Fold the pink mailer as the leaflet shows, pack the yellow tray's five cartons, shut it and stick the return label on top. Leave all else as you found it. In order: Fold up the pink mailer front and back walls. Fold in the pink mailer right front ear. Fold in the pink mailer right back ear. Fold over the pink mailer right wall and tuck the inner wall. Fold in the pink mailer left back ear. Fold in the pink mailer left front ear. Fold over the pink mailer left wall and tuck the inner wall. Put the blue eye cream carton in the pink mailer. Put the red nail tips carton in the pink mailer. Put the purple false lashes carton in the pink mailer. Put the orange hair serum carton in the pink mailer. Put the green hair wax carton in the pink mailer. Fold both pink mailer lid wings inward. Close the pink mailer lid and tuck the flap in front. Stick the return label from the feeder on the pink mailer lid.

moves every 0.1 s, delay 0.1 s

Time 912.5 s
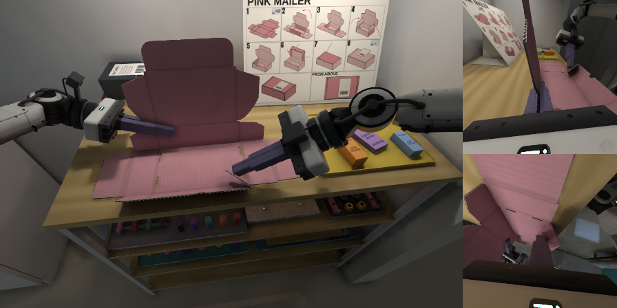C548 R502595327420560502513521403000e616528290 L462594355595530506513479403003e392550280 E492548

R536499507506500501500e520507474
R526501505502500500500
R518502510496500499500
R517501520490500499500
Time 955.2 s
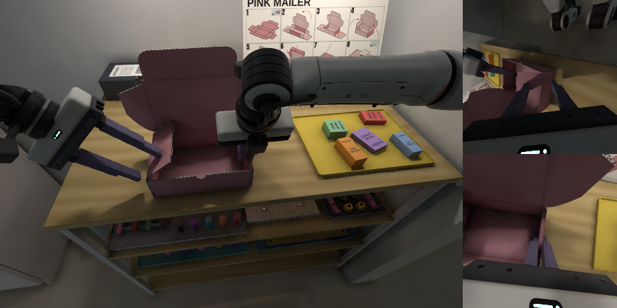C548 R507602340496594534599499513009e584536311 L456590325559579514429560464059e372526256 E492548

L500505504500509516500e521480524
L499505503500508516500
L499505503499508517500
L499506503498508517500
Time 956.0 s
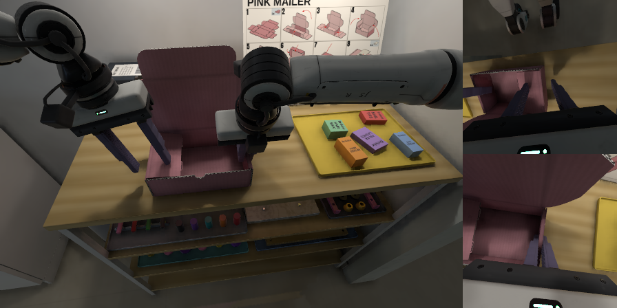C548 R506601340496594534599500513009e584536311 L456593328516599502402517485059e392511275 E492548

L496521500507500511500e514492507
L497528499511500508500e506494502
L498521498508500504500e502498501
hold
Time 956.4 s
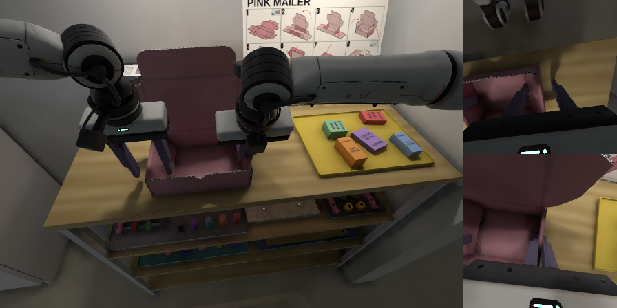C548 R506601340495594534599500513009e584536311 L455601328499599511401501488060e398508279 E492548

hold
hold
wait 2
R501500501
hold
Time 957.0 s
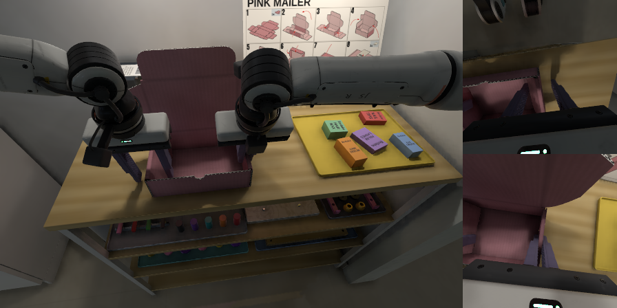C548 R506602340495594534599500513009e584536311 L455603327499599513401500487060e398508279 E492548

hold
R501500500
hold
L500500500500500500460
L500499500500500500460
L501499500500500500460
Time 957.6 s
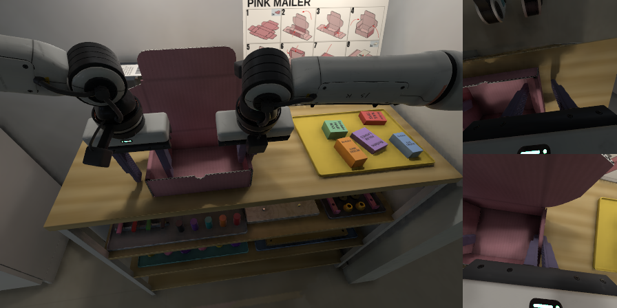C548 R506602340495594534599500513009e584536311 L455604328499599513401501487060e398508279 E492548

L501498500
L499498500500500501462
hold
hold
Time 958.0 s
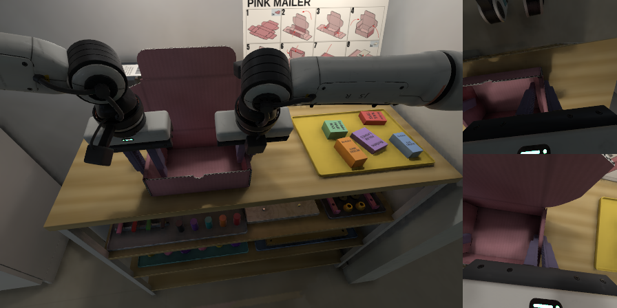C548 R506602340495594534599501513009e584536311 L456603328499599514401501487018e398508279 E492548

L499500500
hold
L501498500
hold
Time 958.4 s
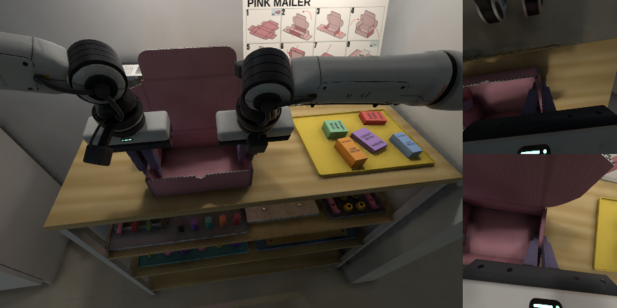C548 R507602340496594534599500513009e584536311 L455603328498599513401500487009e398508279 E492548

hold
hold
L500499500
hold
hold
L500499500
R500501500
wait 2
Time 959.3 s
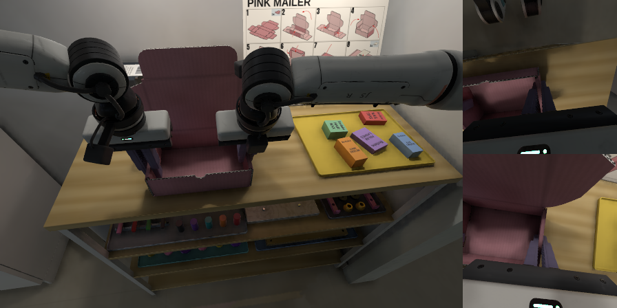C548 R506602340495594534599500513009e584536311 L455602327498599513401499487009e399508279 E492548

L501502500500500499506
L501505500
L500507500
L500509500
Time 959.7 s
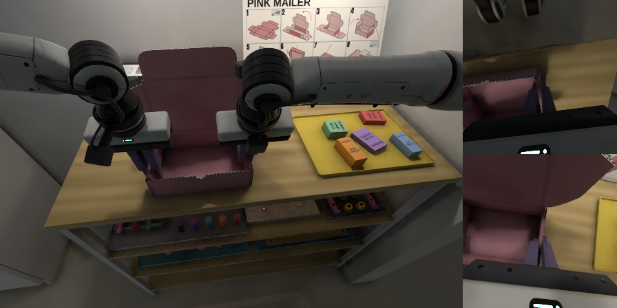C548 R507602340496594534599500513009e584536311 L455603328498599513401500487009e399508279 E492548

L500509500500500500506
hold
hold
hold
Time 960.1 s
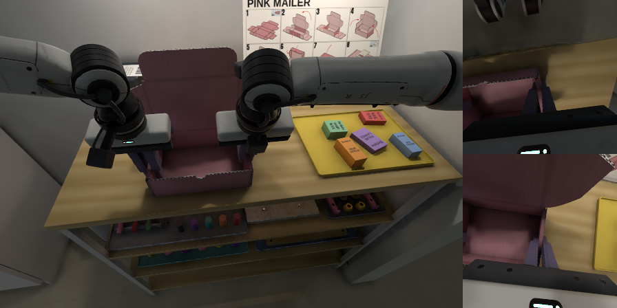C548 R507602340496594534599500513009e584536311 L455604328498599514401500487009e399509280 E492548

L500505499499500500525
hold
L500500500
hold
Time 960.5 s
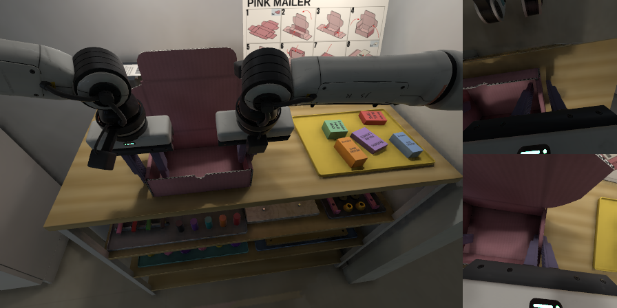C548 R506602340496594534599500513009e584536311 L455605327498599513401500487034e399509280 E492548

L500495500
L500477501
L500459501
L500460500e500482489
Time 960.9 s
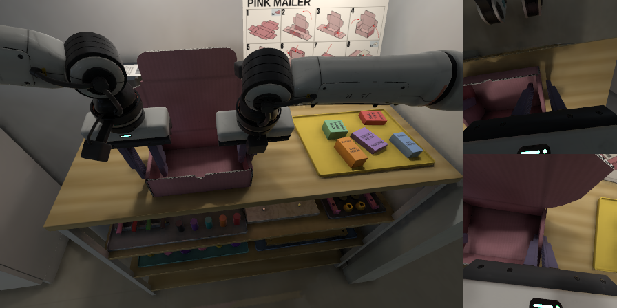C548 R507602340495594534599500513009e584536311 L455598328498599514401500487034e398508279 E492548

L501471500500500501500
L504485501499500503500
L507495501499500505500
L513501502499499510500
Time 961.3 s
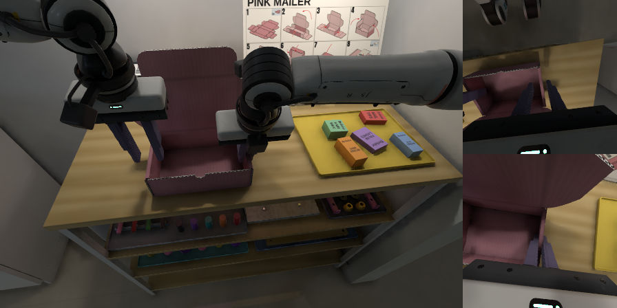C548 R507601340495594534599500513009e584536311 L457587328494599513401496487034e402501277 E492548

L517505503498498513500
L513511502499498509500
L504515500
L500515500500500500500
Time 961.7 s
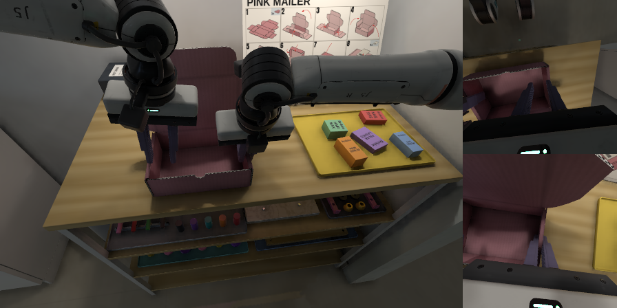C548 R507601340496594534599500513009e584536311 L462591329481598511403483485034e414500283 E492548

L500513500
L499512500
L498509500
L497497500
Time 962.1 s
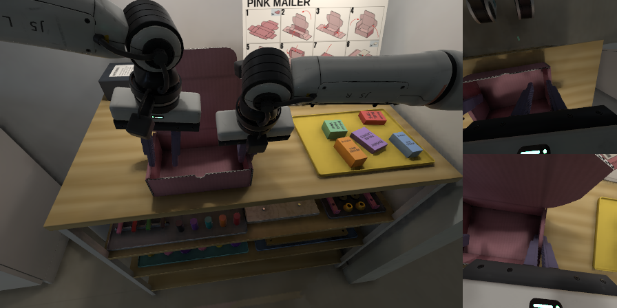C548 R506601340496594534599500513009e584536311 L462592329480597511403482485035e415501285 E492548

L495485499499501498500
L485479497497501497500e482492488
L474479495495500495500e473495484
L463479494493500494500e465500481
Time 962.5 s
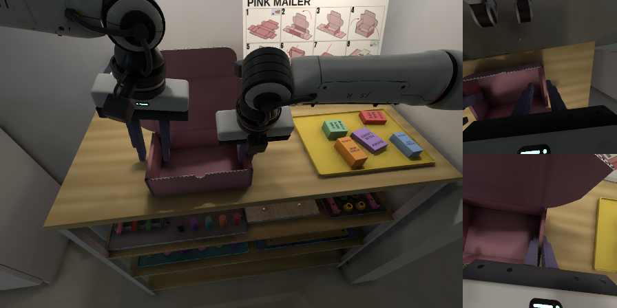C548 R506601340495594534599500513009e584536311 L457586328483598507402484486034e411499282 E492548

L459480493491500494500e465504481
L473487495
L491495498498500499500
hold
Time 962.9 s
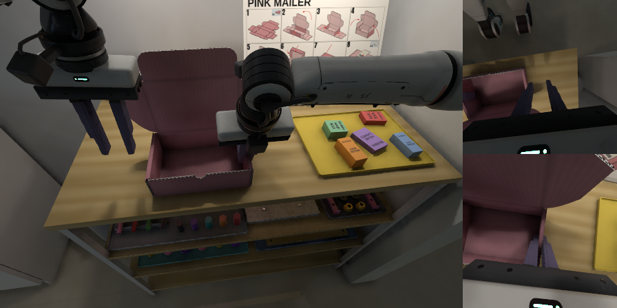C548 R507602340496594534599500513009e585536311 L444579325491600499401491487034e398500274 E492548

hold
L500501500
hold
L500501500
L500502501
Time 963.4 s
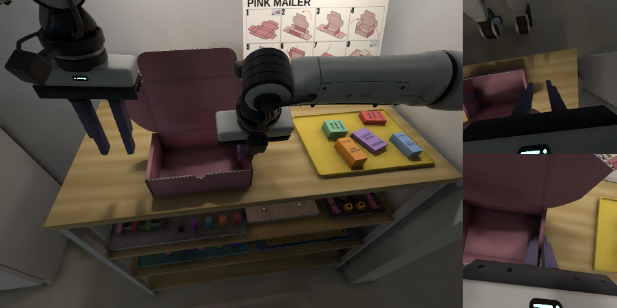C548 R507602340495594534599500513009e584536311 L444579325490600498401490487034e398500274 E492548

hold
hold
hold
R506500508 L491491506500500498500
R513500516 L482482511500500496500
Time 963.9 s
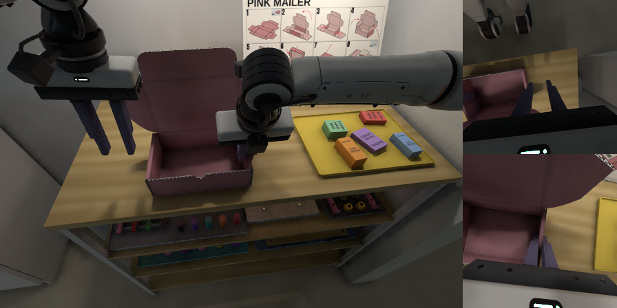C548 R507602340495594534599500513009e584536311 L444580325490600498401490487034e398500274 E492548

R515500519 L478478514501500496500
R514500517 L479480513501500496500
R509500510 L487488508
R503500503
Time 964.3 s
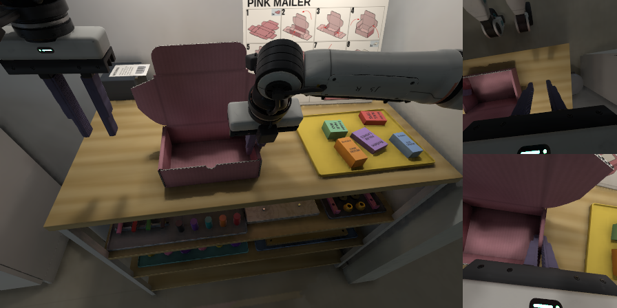C548 R512602347495594533599500513009e589536309 L435571331497600499401496487034e393501271 E492548

L500500500
hold
R500500500500500500535 L499499500500499500500
L498497503500492499500
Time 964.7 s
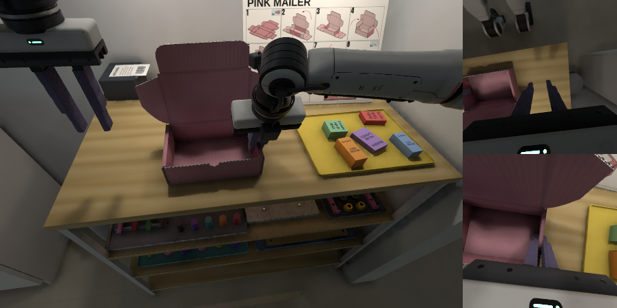C548 R513602348495594534599500513009e589536309 L434570331497600499401497487034e393501271 E492548

R500497500 L497494506499485498500
R500482500 L497493507498482498500e506496502
R500467500 L496493508499481498500
R503463500500502500500 L496492508499481498500
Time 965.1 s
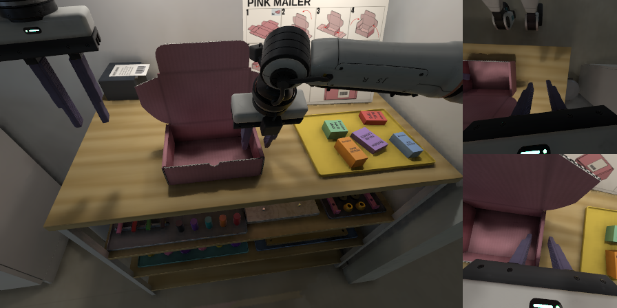C548 R513594348495594534599500513044e590533309 L433567334501600497407499462034e395500271 E492548

R507468501499503500500 L496492507499481498500
R515478502499507500500 L496493507499482499500
R523487502499511500500 L497493507499482499500
R531494502499514501500 L497493508499482498500
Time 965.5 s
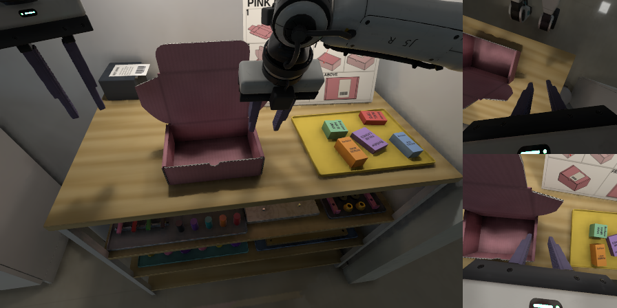C548 R518584349498594533600501505044e591529308 L431564337504600496420501440034e396500272 E492548

R537498503499516501500 L496493508499482498500
R540499503498517501500 L496492508499481498500
R540498503498518501500 L496492508499481498500e505496501
R540498503498518500500 L496493508499482498500
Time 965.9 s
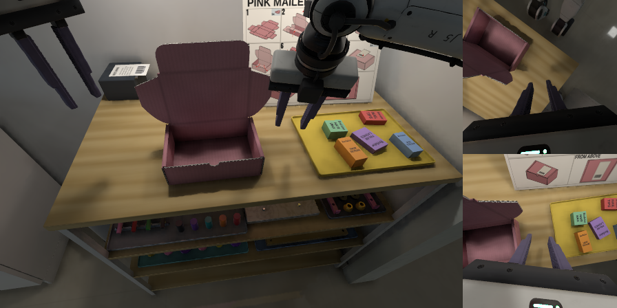C548 R534583350504595531598502481044e600529303 L430561341508600496440502420034e397500273 E492548

R539498503498517500500 L496492508499482498500
R539498502499517501500 L496492508499481498500
R539498502499518501500 L496493508499482498500
R540498502498518500500 L497493508499482498500
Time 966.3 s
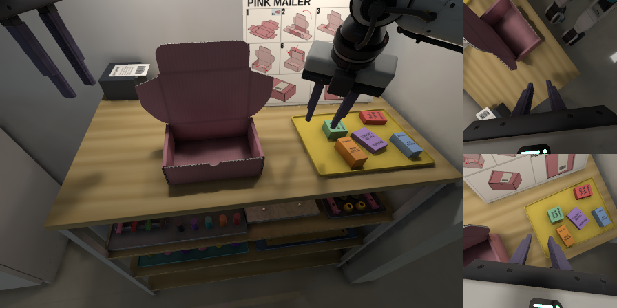C548 R552582351510596527589503455044e608529297 L428557344512599497465502406034e399499274 E492548

R539498503498518500500 L496493508499481498500
R539499503499517501500 L496493508499482499500
R539499502499517501500e512497487 L496492508499482499500
R539498502498518500500 L496492508499482498500
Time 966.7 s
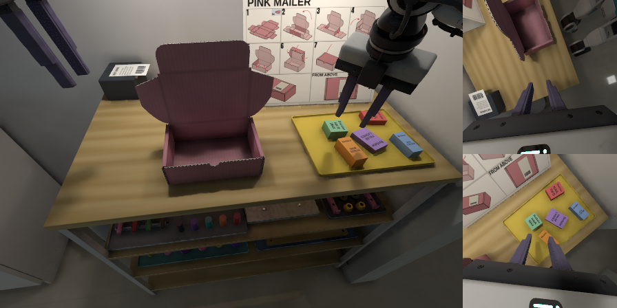C548 R569581352515597521574503433044e615530291 L426554348515599499492500400034e401499275 E492548

R538498502498518500500 L496493508500483498500
R538498502499517501500 L498496505500489499500
R539498502499517501500
R539498502498518501500
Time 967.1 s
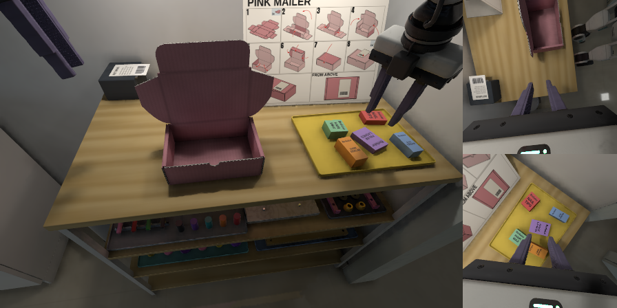C548 R586580353518597514553502415044e619530286 L425551350518598502513500401034e402498276 E492548

R538499502498518500500
R538499502499517500500
R536498502499516500500
R522498501500510500500 L500500500
